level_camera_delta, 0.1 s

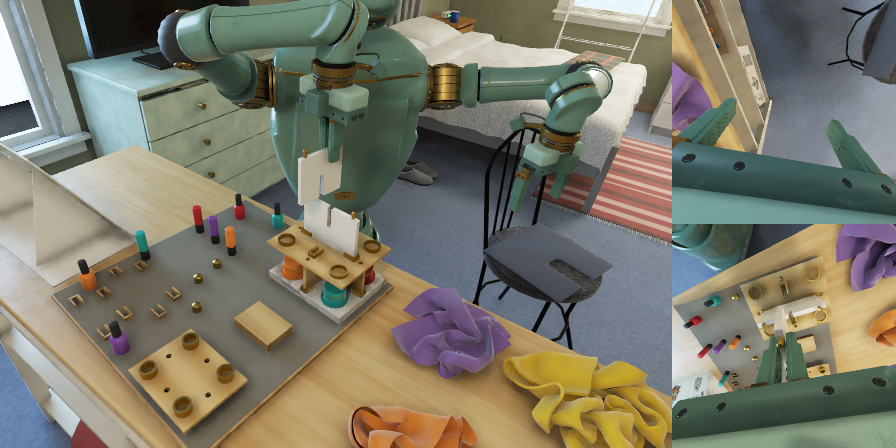R 6 339 682, 0 100 0, 71 0 -71, 7. L 430 460 761, 0 100 0, 88 0 48, 110. Camera 634, 3 58 81, 100 -5 0

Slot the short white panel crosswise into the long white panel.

R518516506499492500493 L500500500500500500500
